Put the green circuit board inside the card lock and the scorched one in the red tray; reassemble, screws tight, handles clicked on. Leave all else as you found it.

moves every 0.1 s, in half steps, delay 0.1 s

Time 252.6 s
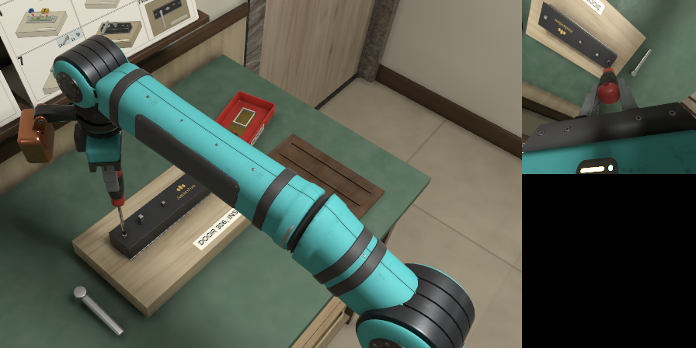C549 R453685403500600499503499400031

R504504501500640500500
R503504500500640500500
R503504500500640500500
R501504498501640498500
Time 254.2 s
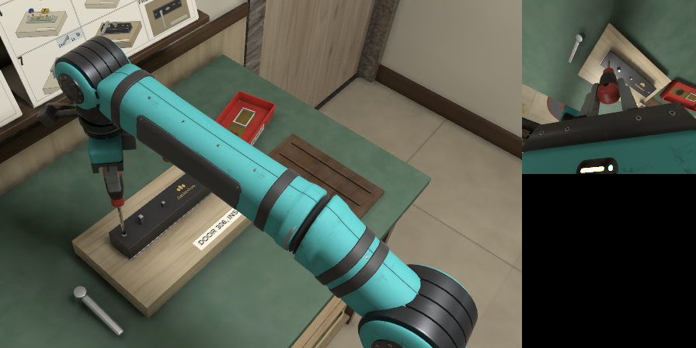C549 R453686403500600500483500599031

hold
hold
R503496500
R503490500500492500500
R502488501500454500500
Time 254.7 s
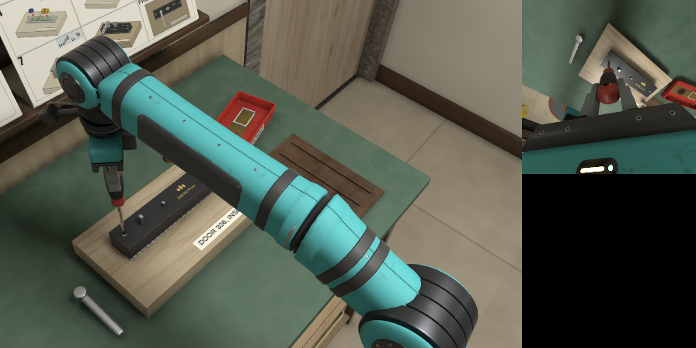C549 R453686403500600500484500599031

R502488501500410500500
R503494500502378501500
R501496498502366501500
R501496498502362501500
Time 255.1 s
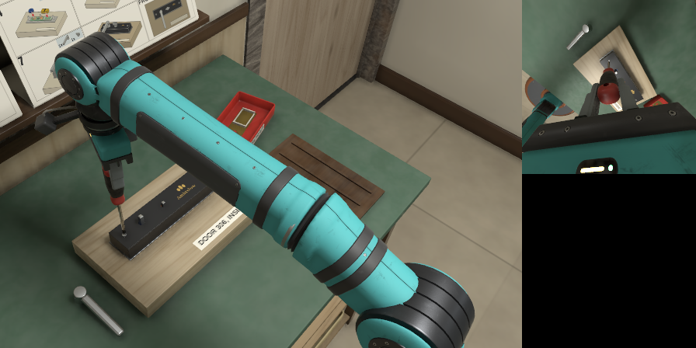C549 R453685403500600499445501584031

R501496498502362501500
R500498500500362500500
R500496500500362500500
R500496500500360500500
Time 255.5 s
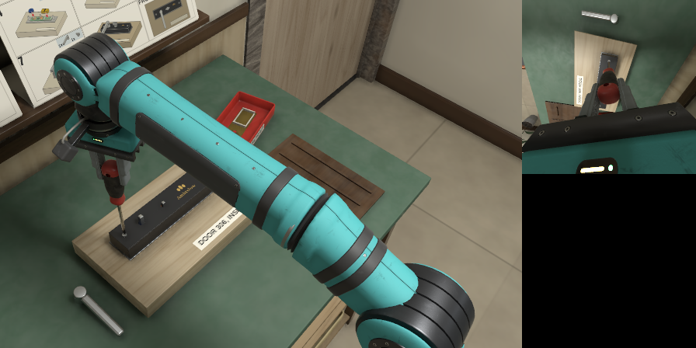C549 R453685403500600500401500517031

R500496497500360500500
R503496500499360502500
R503496500499362502500
R503498500499362502500
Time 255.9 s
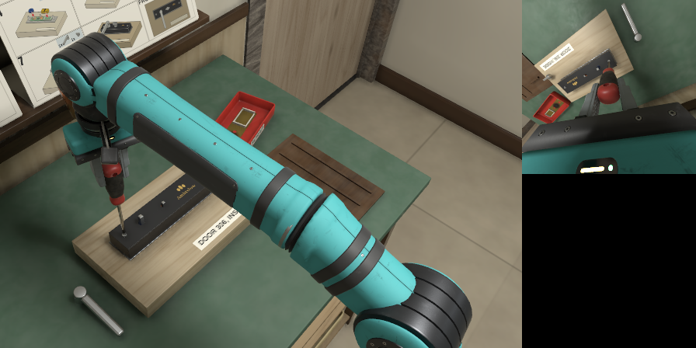C549 R453684403501600500422501438031

R501498496500362500500
R501498496500362500500
R504496498499362502500
R506496499499362502500
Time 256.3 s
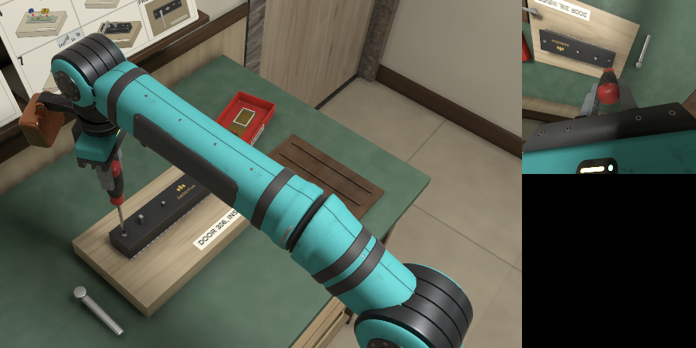C549 R452685403501600500493500400031

R507496500499362502500
R504496498500360500500
R503496500500360500500
R503498500500360500500
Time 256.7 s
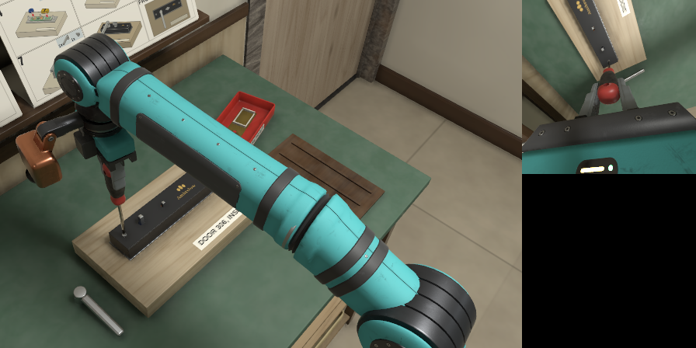C549 R453684403500600500569500427031

R503498500500362500500
R503498500500362500500
R503498500500370500500
R504504501500408500500
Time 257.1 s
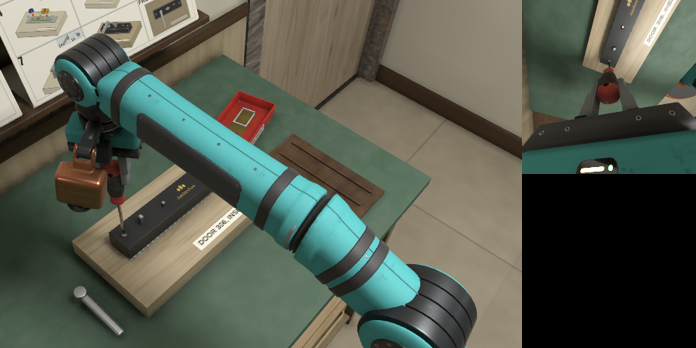C549 R453685403500600500600500502031

R501510498501458498500
R501510498501530498500
R500506497501588498500
R501506498500624500500
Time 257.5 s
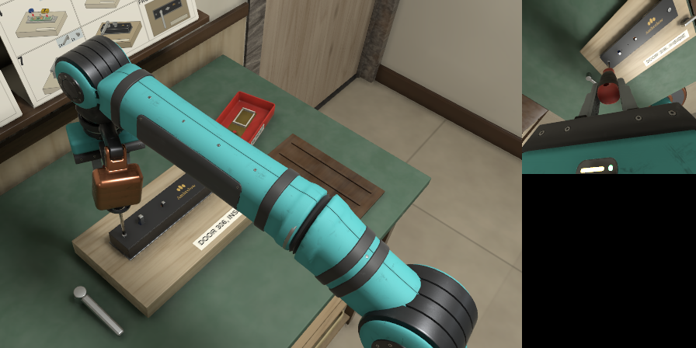C549 R453685403500600500594500535031

R504504501499636502500
R504504501499640502500
R500504500500640500500
R500504503498642499500
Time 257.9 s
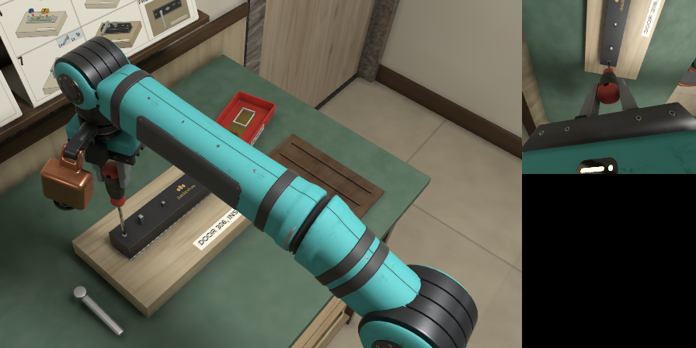C549 R453686403500600500592500461031

R501504498500640500500
R502504501500642500500
R503504500500640500500
R503504500500642500500
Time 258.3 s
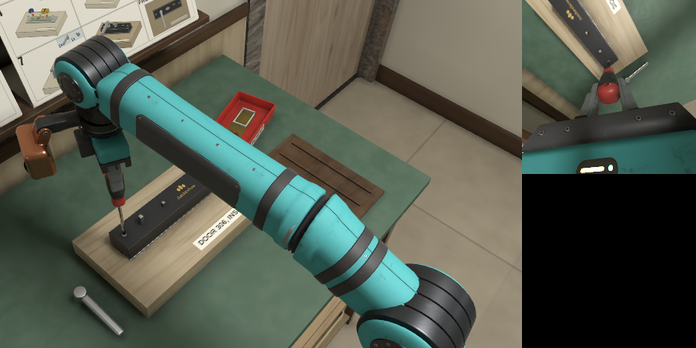C549 R453686403500600500534500406031

R503504500500642500500
R500504500501642498500
R501504498501640498500
R503504500500640500500
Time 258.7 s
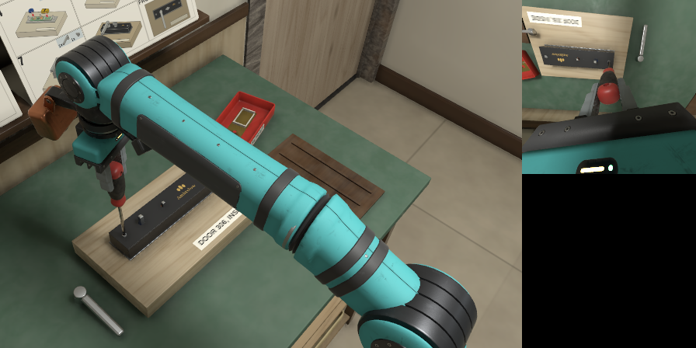C549 R453686403500600500453500412031

R504504501500640500500
R503504500500642500500
R499504502500642497500
R501504498501642498500
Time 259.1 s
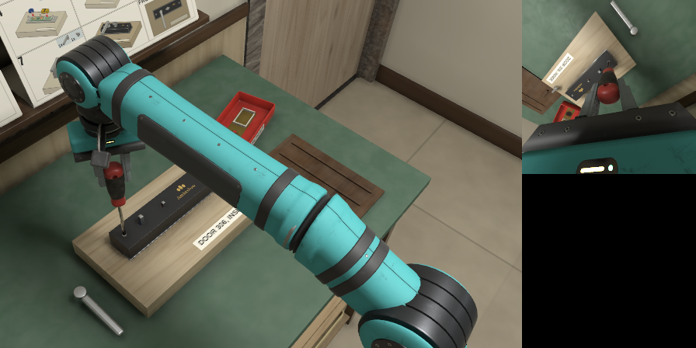C549 R453686403499600500403499475031

R504504498500640500500
R504504501500640500500
R504504498500640500500
R502504501498642499500
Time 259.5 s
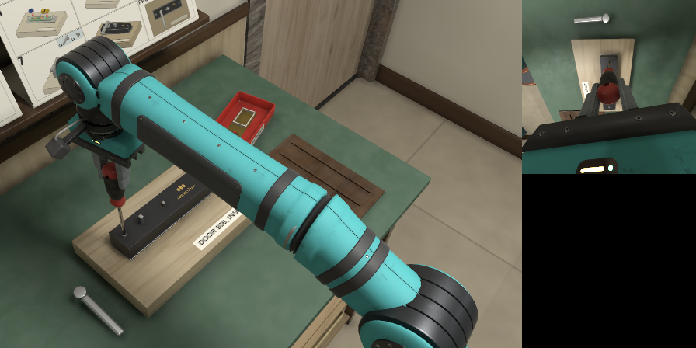C549 R453686403499600500416499555031

R501504496501634498500
R504504498500596500500
hold
hold
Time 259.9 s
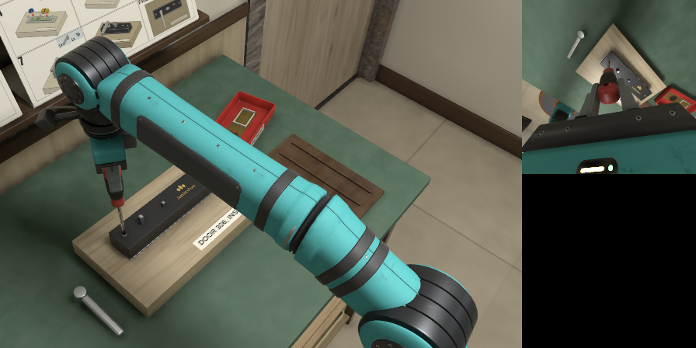C549 R453686403500600500477500597031

hold
hold
R501496498
R500490503498494499500
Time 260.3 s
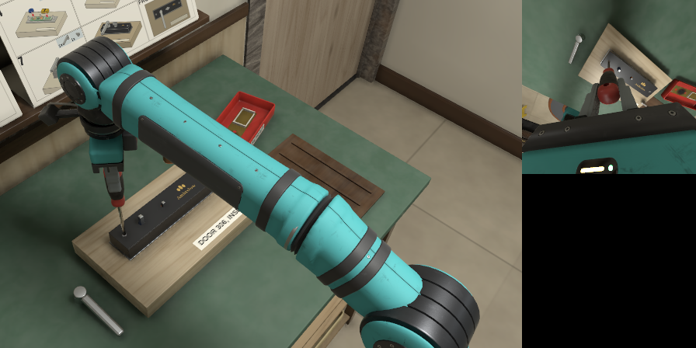C549 R453686403499600500484500599031

R500488503498456499500
R502488501500410500500
R502492497502376501500
R502496497502364501500
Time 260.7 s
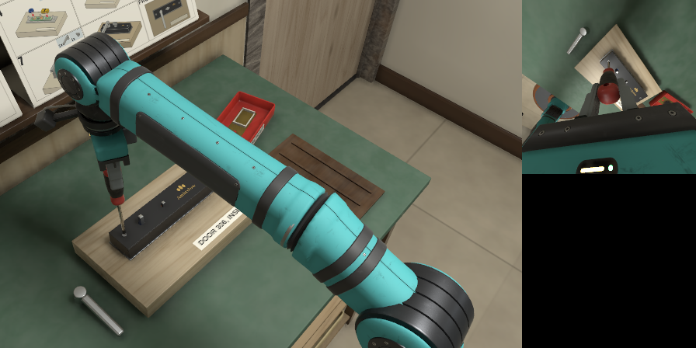C549 R453685403500600499454501589031

R501496498502362501500
R501496498502362501500
R500496500500362500500
R501496498500362500500
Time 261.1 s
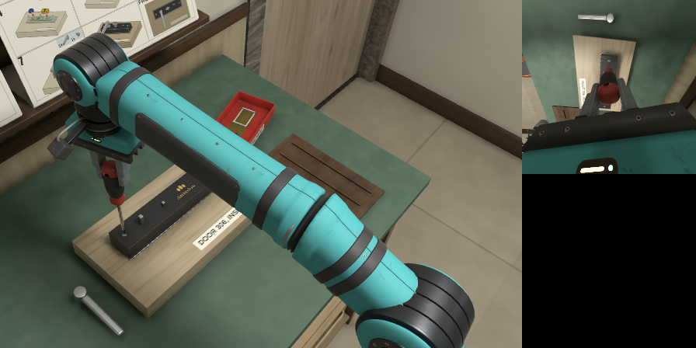C549 R453685403500600500404500526031

R501498498500362500500
R503498500499362502500
R503496500499360502500
R502496501499360502500
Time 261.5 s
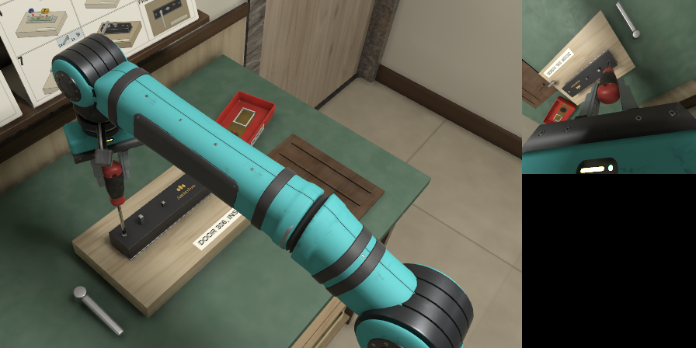C549 R453685403501600500415500447031

R500496497500360500500
R501498496500362500500
R504496498499362502500
R506496499499362502500
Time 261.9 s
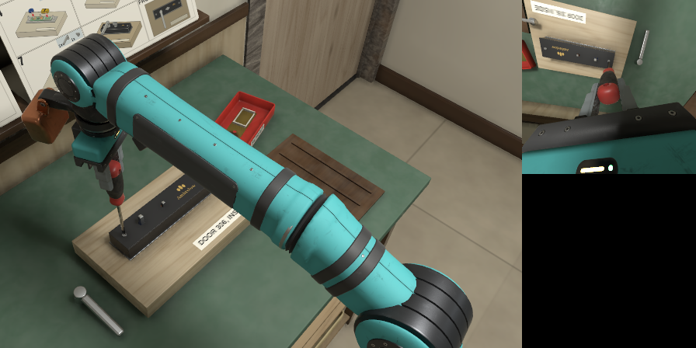C549 R452685403501600500483500402031

R506496502499362502500
R504498498500362500500
R503498500500362500500
R504496498500360500500
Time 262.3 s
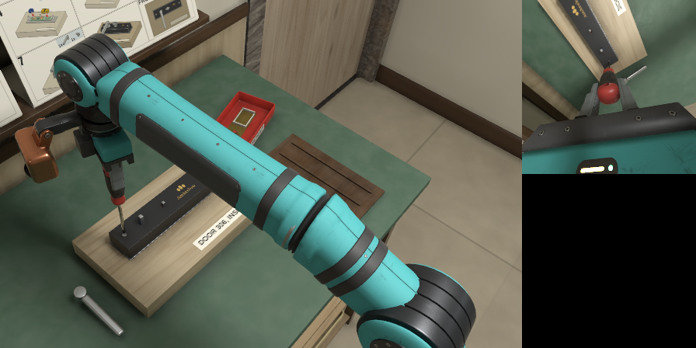C549 R453685403500600500561500420031

R504496498500360500500
R504496498500360500500
R503498500500362500500
R503500502500370500500
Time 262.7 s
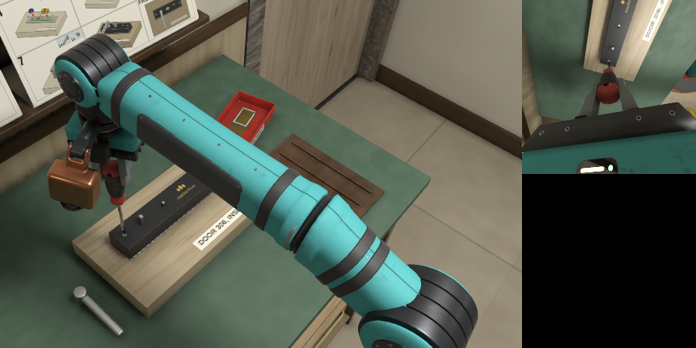C549 R453684402500600500600500492031

R503506502500408500500
R501510498501458498500
R501510496501530498500
R500506497501588498500
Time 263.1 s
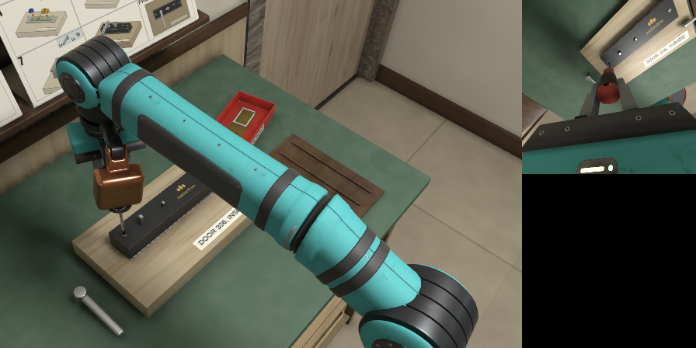C549 R453685403500600500592500539031

R500506500498624499500
R500504503497636500500
R503504500499640502500
R500504500500640500500
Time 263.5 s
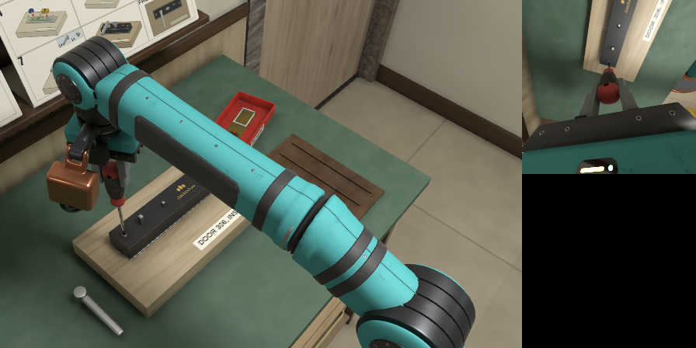C549 R453686403500600500596499471031

R502504501500640500500
R500504500500640500500
R502504497502642501500
R504504498502642501500
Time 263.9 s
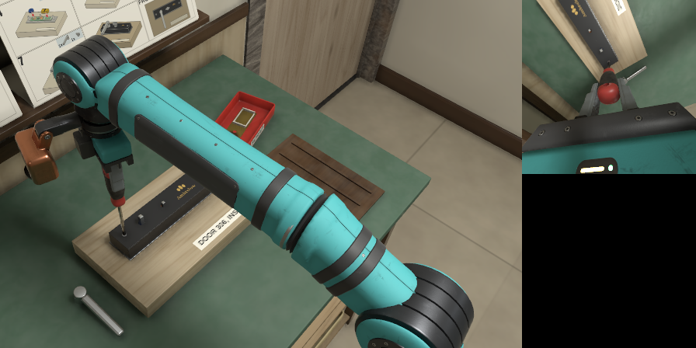C549 R453686403500600499543499410031

R502504501500640500500
R502504501500640500500
R502504501500640500500
R500504500501640498500
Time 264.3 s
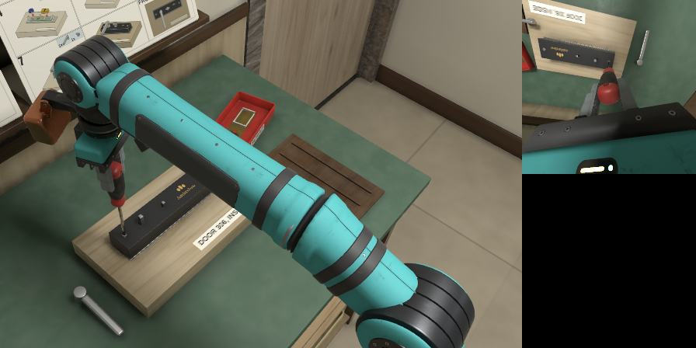C549 R453686403500600499462500407031

R503504502500640500500
R504504501500640500500
R506504499502642501500
R503504500501642498500
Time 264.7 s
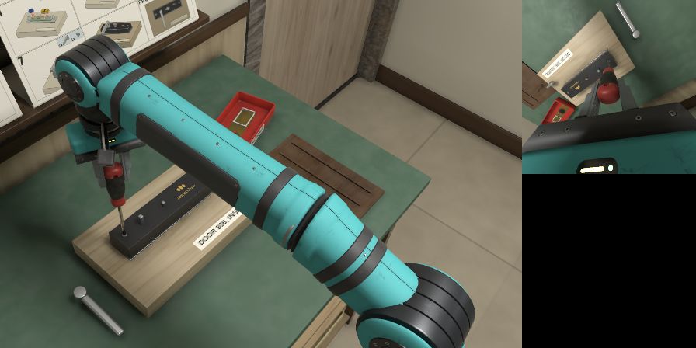C549 R453686403500600499406499465031

R501504498501642498500
R500504500500640497500
R501504498501640498500
R504504498500640500500
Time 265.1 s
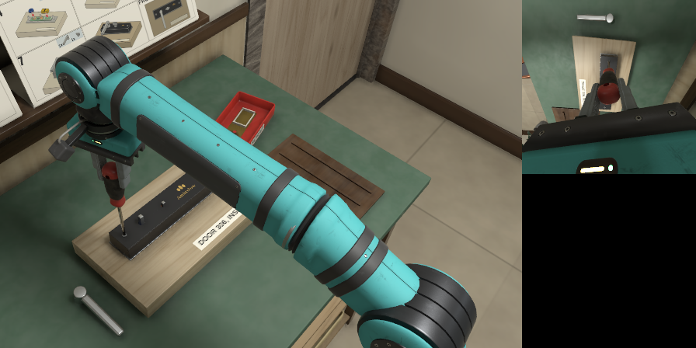C549 R453686403500600500411500546031

R504504498500640500500
R504504498500632500500
R502504501498594499500
R502502501498550499500
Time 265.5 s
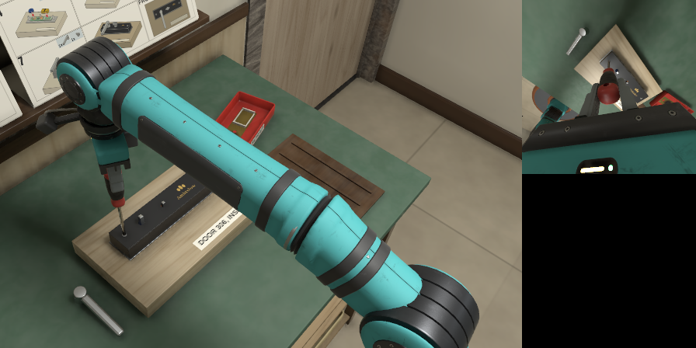C549 R453686403499600500472500596031

hold
hold
hold
R503496500
R500490497501494498500
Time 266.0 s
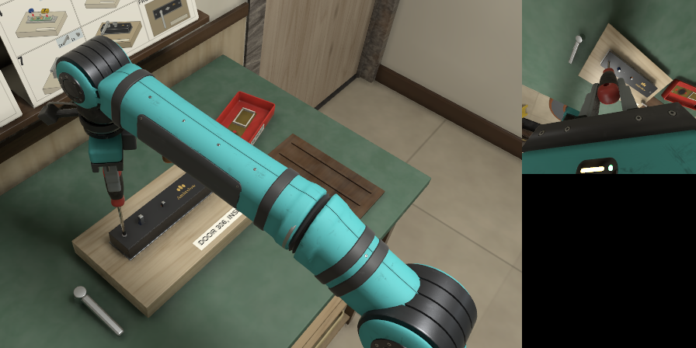C549 R453686403500600500484500599031

R503488500500456500500
R504488498502410501500
R504492498502376501500
R501496498502364501500
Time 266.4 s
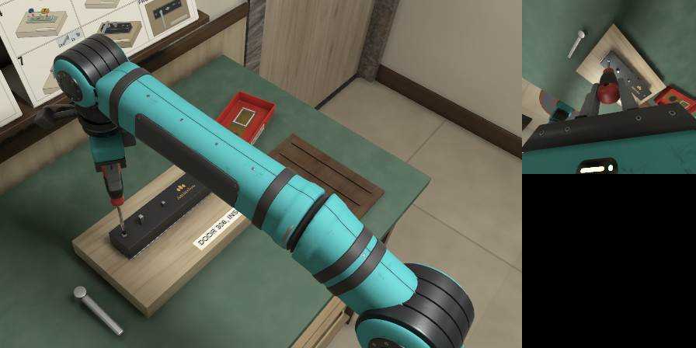C549 R453685403500600499463501593031

R499496502500362500500
R500496500500362500500
R500496500500362500500
R503496495502362501500
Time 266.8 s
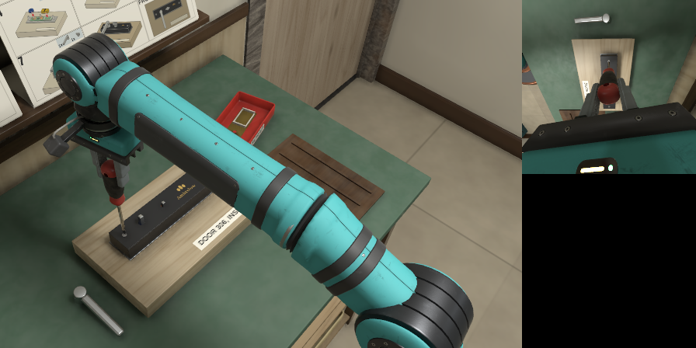C549 R453685403501600500407501536031

R503496500499360502500
R503496500499360502500
R503498502499360502500
R501498498500362500500
